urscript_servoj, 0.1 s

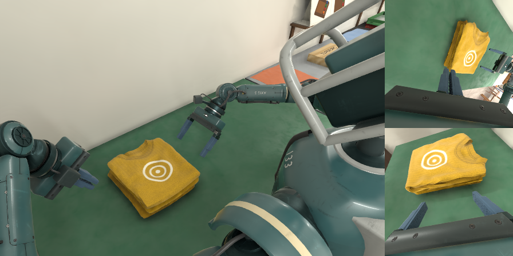R joints 72 36 -75 95 -73 56 -42, 481 -4 60, -1 75 -66, 100 0 -1, 109. L joints 63 70 -34 97 109 -105 -141, 425 341 183, 7 -47 -88, 11 -87 48, 4. Torso joints 258. Base. Camera -24 410 638, 61 -50 -62, -65 -76 -1
servoj([1.2586, 0.6351, -1.3155, 1.6602, -1.2824, 0.9787, -0.7305]) # right
rq_move(1) # right
servoj([1.0963, 1.2135, -0.5935, 1.6971, 1.9042, -1.8239, -2.4639]) # left
rq_move(246) # left
set_torso([0.258])
set_base([0.000, 0.000, 0.0000])

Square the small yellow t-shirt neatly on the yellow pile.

servoj([1.2213, 0.6301, -1.3120, 1.6385, -1.2777, 0.9533, -0.7746]) # right
rq_move(239) # left
